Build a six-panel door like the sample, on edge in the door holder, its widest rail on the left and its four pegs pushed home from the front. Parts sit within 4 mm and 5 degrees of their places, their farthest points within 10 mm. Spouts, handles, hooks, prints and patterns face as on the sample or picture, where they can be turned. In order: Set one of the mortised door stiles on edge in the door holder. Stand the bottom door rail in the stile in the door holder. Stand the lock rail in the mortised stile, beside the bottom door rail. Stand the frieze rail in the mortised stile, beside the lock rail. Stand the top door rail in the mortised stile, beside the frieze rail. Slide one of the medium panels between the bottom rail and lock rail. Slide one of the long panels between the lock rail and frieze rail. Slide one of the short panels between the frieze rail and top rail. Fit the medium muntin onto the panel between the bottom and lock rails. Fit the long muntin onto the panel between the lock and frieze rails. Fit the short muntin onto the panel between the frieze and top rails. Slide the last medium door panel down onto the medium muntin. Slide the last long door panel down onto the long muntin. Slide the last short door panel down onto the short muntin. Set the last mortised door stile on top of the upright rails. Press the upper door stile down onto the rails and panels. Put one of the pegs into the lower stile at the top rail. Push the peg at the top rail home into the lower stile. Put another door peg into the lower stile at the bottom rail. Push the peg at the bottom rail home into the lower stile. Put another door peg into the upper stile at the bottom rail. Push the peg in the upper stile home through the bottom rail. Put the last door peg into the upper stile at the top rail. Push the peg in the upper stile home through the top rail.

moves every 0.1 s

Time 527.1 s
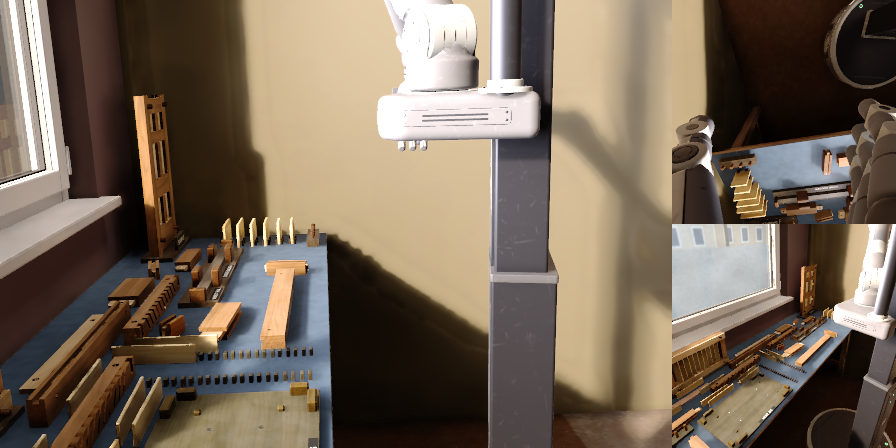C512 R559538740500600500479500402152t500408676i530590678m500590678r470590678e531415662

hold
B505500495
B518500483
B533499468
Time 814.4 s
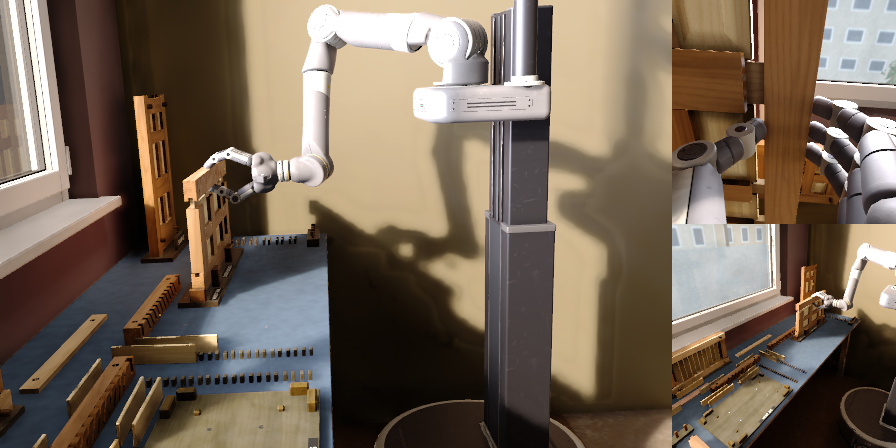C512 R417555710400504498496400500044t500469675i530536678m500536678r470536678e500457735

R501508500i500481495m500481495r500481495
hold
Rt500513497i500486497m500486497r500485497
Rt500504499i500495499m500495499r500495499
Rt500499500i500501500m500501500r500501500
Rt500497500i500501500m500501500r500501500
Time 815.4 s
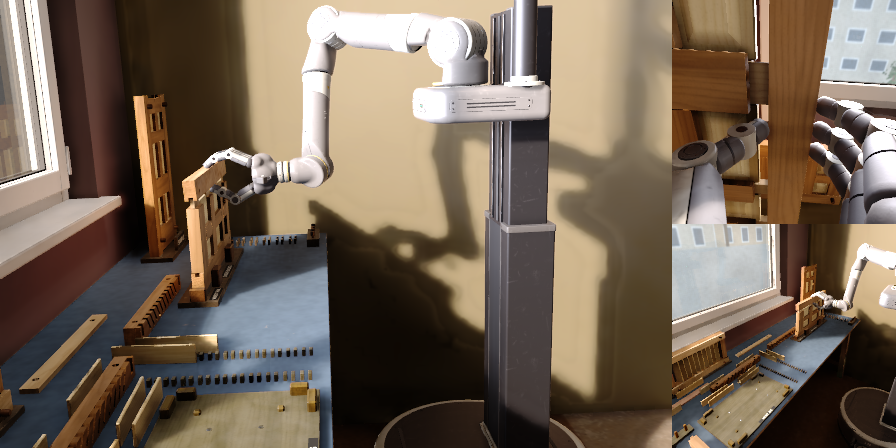C512 R417556710400505498495400500049t500471673i530543679m500543679r470542679e500458735

Rt500477502m500502499r500502499
Rt500489501
Rt500494501i500499500m500499500r500499500
R500498500
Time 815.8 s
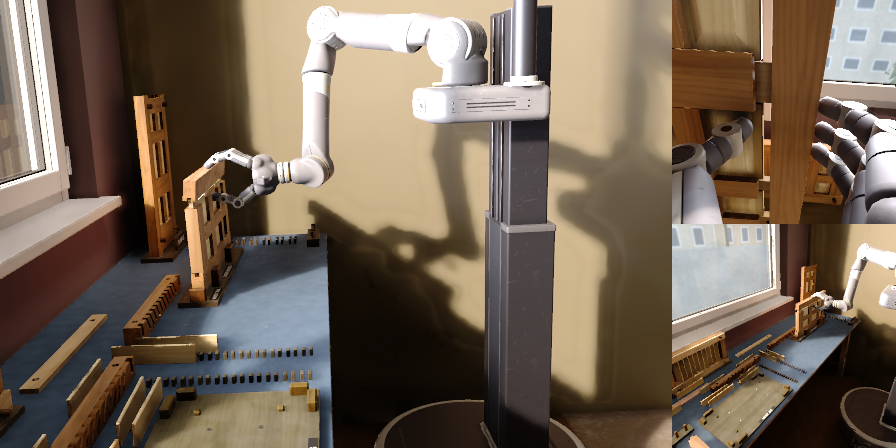C512 R417557710400506498494400500070t500452676i530545678m500545678r470545678e500458735

R500496500t500500501m500498500
R503496500t500502500i500498500r500498500
R506497500t500503500i500497500m500498500r500498500
R507499500t500504500m500498500r500498500
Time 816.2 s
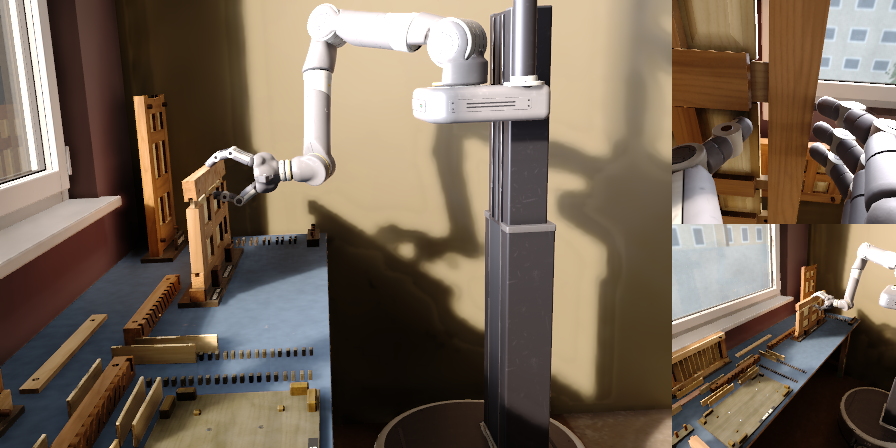C512 R419556710400506498494400500068t500452676i530543678m500543678r470543678e500456735

R509499500t500504500
R516499499
R521498500
R520499500
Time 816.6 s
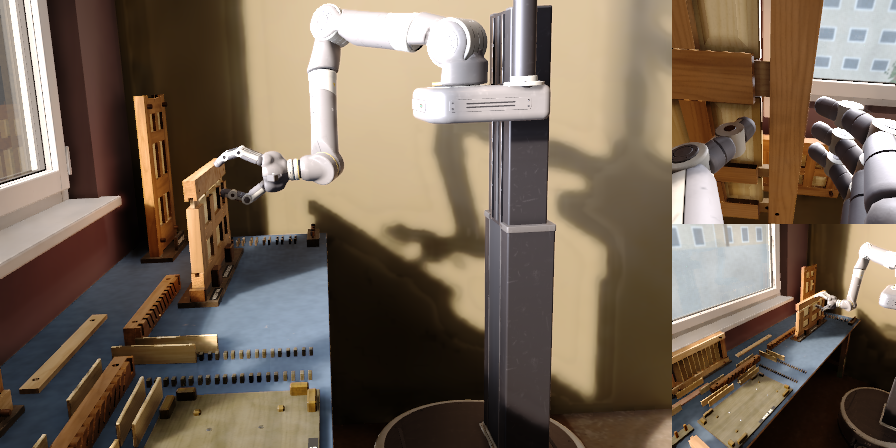C512 R425555710400506498494400500063t500455676i530542678m500542678r470542678e503456738

R515499500
R508500500
Re499500499
hold
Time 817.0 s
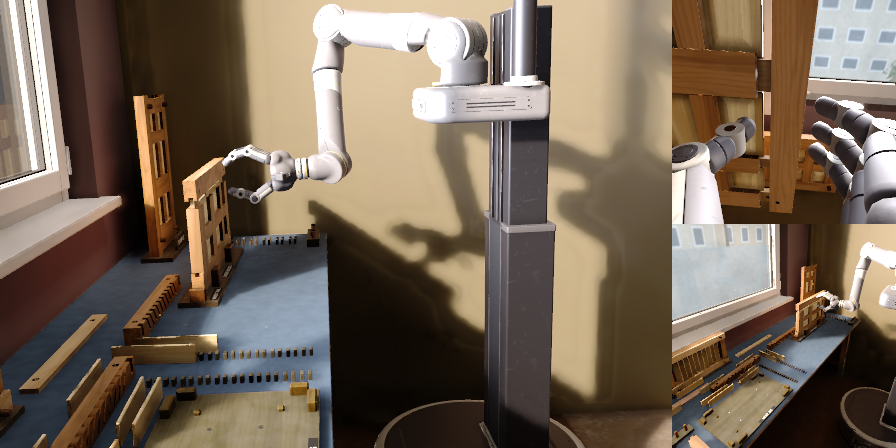C512 R430555711400506498494400500063t500456676i530542678m500542678r470542678e504456740

hold
R500492498499499499500t500501499
R499482496499499497500t500504499i500498500m500498500r500498500
R498471494498498494500t500501500i500500501m500499500r500499500
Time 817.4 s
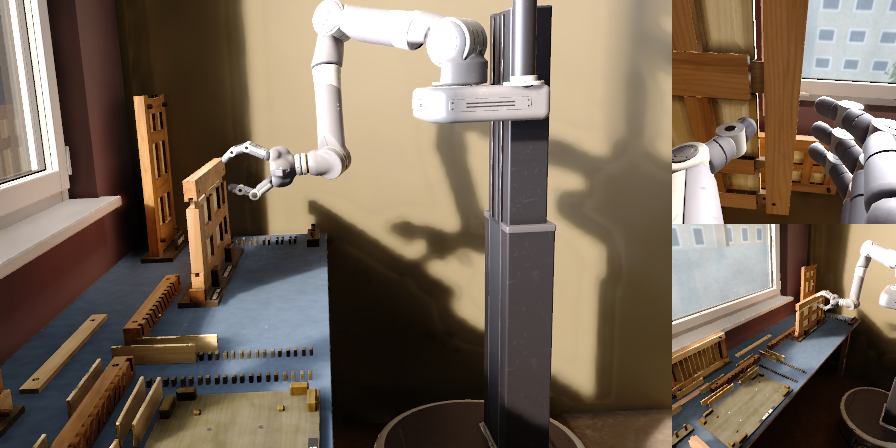C512 R429551710400508497492400501062t500457676i530541678m500542678r470542678e504451738

R498462491497497493500t500504500i500498500m500498500r500498500
R496456489497496491500t500499500i500499500m500499500r500499500e521435482
R492455488497496489500t500499500i500499500e533434486
R489457487499495488500t500499500e537439485
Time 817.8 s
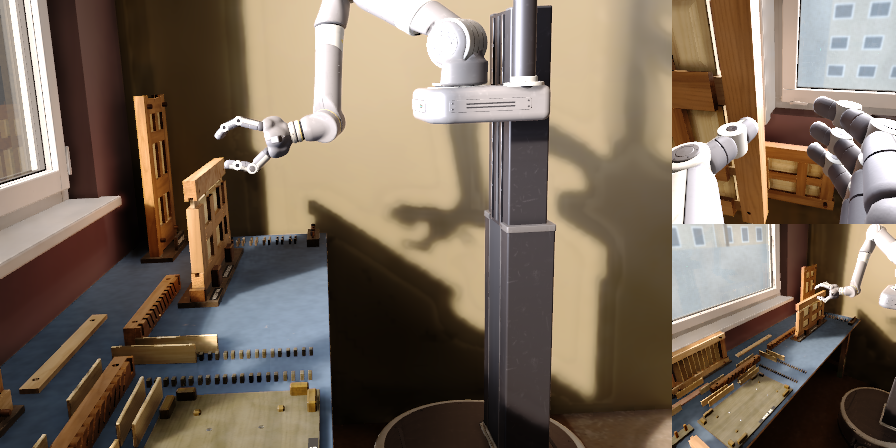C512 R427533705403522492478403504059t500458676i530540678m500540678r470541678e513423731

R486461486501493487500e533443474
R484468487502493485500e527450465
R483475489502494484500
R485482493503496483500
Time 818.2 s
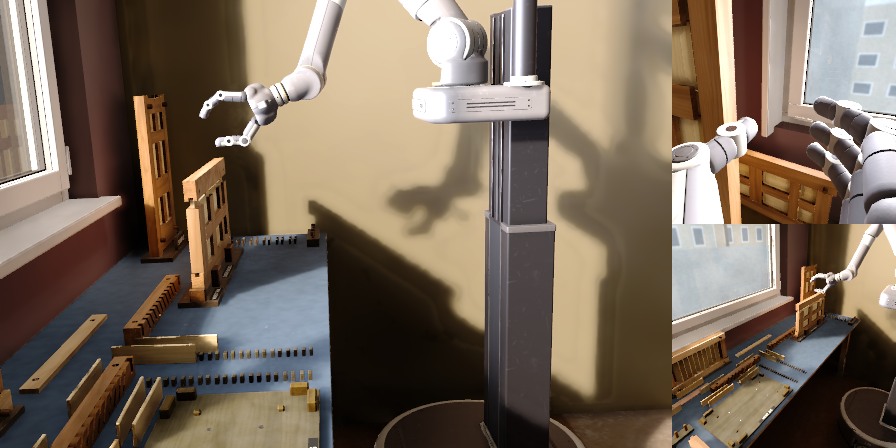C512 R421519699411542483458409498060t500458676i530540678m500540678r470540678e526402719

R487488496504497482500
R489493499504497482500
R491498501504498483500
R493503504504499483500
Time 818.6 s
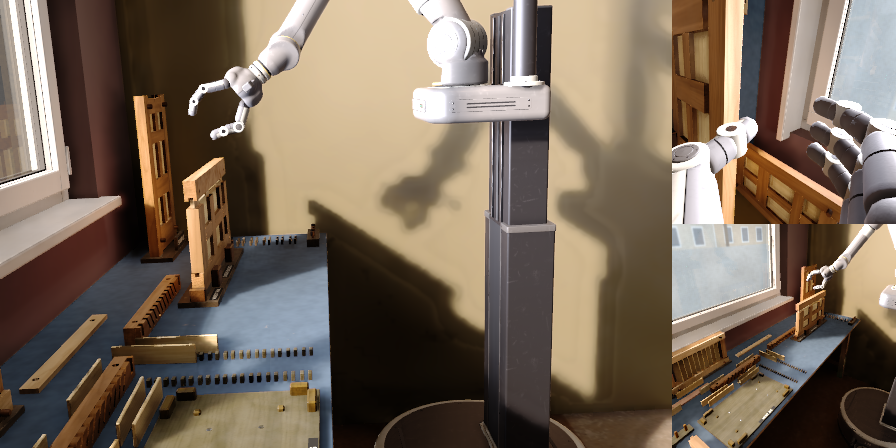C512 R416516697426565484436424490060t500458676i530540678m500540678r470540678e531396713

R494506506504500482500
R495507508504501482500
R496508508503502483500
R498510506502502483500
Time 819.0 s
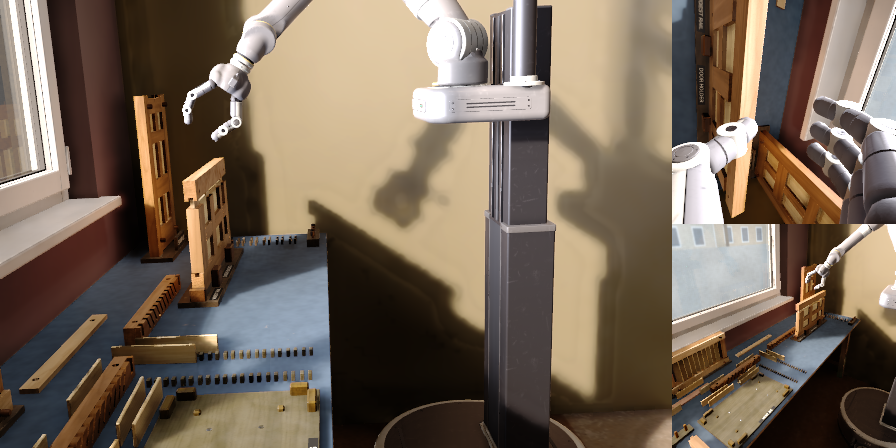C512 R414519701445583489418444486060t500458676i530540678m500540678r470540678e529403724

R499511505503502482500
R499512506503503482500
R498515507502504483500
R497518506502505483500
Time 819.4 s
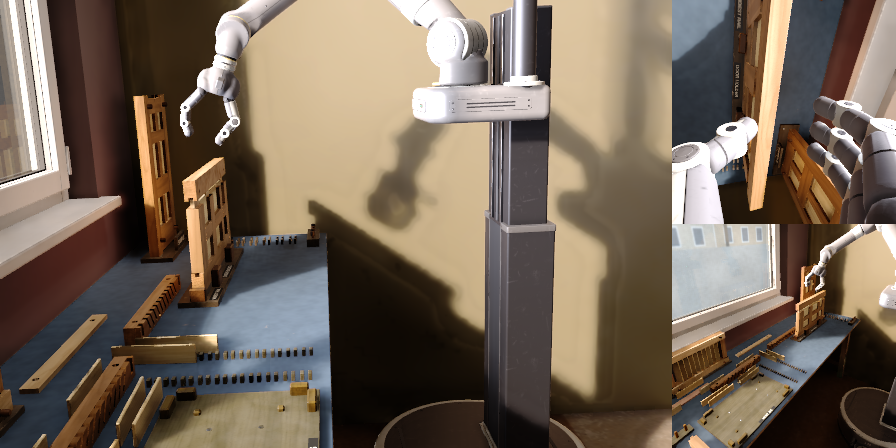C512 R413525704469595495406468488060t500458676i530540678m500540678r470540678e519411724

R496521505502505483500
R495523503502505484500
R495524503502505486500
R496519502501504489500
